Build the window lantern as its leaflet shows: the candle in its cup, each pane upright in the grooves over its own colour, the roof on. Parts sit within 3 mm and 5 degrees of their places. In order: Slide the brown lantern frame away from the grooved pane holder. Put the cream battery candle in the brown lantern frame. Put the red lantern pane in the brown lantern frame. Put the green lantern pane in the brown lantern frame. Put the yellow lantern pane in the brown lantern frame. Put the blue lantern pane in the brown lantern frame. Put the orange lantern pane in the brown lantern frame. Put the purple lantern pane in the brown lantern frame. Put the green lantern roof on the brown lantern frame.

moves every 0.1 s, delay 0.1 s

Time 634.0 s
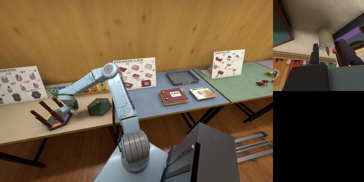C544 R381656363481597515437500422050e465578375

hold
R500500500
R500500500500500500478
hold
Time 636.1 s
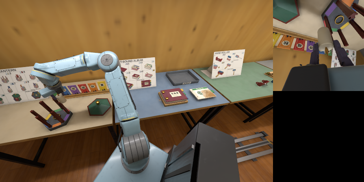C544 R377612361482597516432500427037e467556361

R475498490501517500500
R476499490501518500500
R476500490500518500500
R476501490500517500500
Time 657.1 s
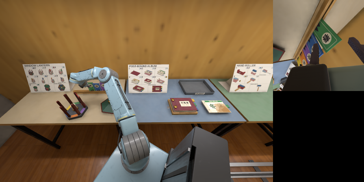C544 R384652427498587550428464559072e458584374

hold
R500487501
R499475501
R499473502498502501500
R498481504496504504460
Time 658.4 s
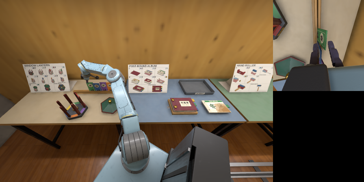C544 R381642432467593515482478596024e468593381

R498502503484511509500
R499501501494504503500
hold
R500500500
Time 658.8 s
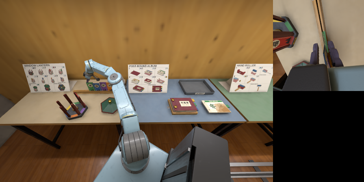C544 R381643434455590500500500600024e467599382

hold
hold
R501509505
R502518510500499500497
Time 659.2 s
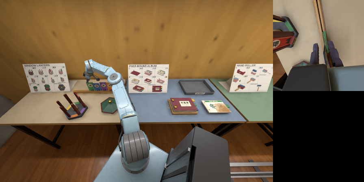C544 R381643434456590500500500600024e467599382

R501523507
R501521500
R501513500
R501505502
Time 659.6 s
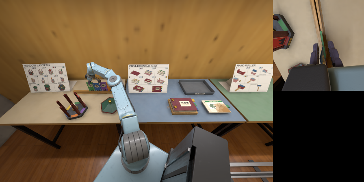C544 R381651436456590499499500600024e466605383

R499501502
hold
hold
R501499500500500500479
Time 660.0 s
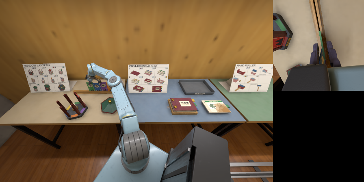C544 R381653437456590499499500600021e465606383

hold
R500500500
hold
hold
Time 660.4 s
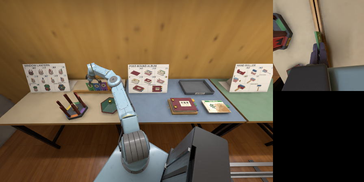C544 R381652437456590499499500600003e465606383

hold
R500498500
R500486500
R499472499
R498465493500499500500
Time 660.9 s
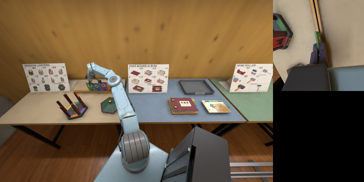C544 R382650437456590499499500600003e465604382

R495464485500497500500
R492464474500495500500
R488464464500493500500
R487464459500492500500
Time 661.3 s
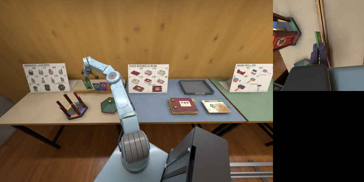C544 R379635430456590498495500600003e466595381

R487464459500491500500
R486462458500491500500
R486463458499492500500
R486467461499492500500
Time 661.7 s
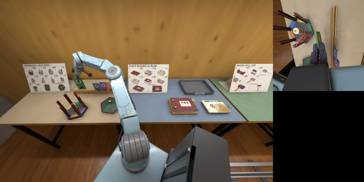C544 R374619413456590493483500599003e468583378

R484473465500493500500
R477486472500495500500
R471501479500496500500
R472511488
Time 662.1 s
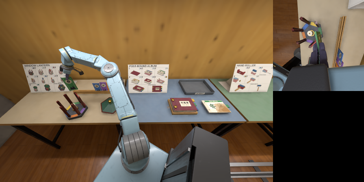C544 R366608398457590488473500596003e462576373

R478513492500498501500
R489508497
hold
R500501500
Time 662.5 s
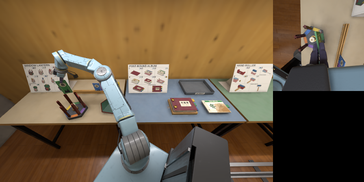C544 R357612393457589487470500595003e454580370

hold
hold
R503500501
R505501502
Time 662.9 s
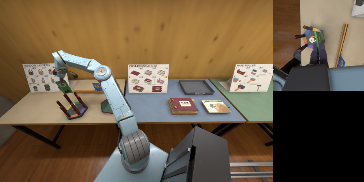C544 R357612393457589487470500595003e454580370

R504503502
R502505500
R500506499
R500505500
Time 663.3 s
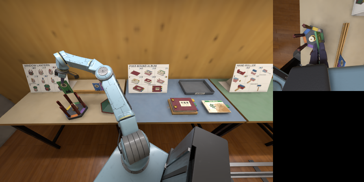C544 R359614394457589487470500595003e456580371

R500505501
hold
hold
hold
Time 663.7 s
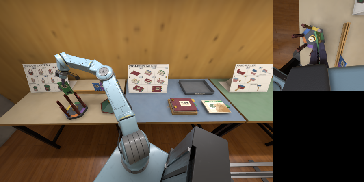C544 R358616394457589487470500595003e456581372

R500512499
R500525500500500499500
R500538501
R499544500e502526512
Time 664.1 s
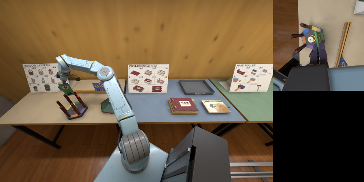C544 R358621394458590487470500595003e457583373

R500548500
R500545500
R500535500
R500525499
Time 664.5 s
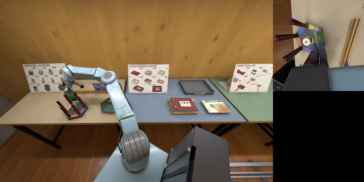C544 R358640394458590487470500595003e459595378

R500515500e499501500
R500507500500500500512e499495498
hold
R500501500
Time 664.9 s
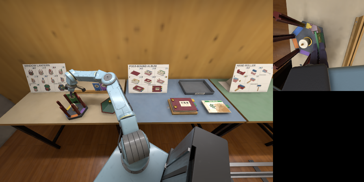C544 R358648394458590487470500595005e458597378

hold
hold
R501500497
R502497494
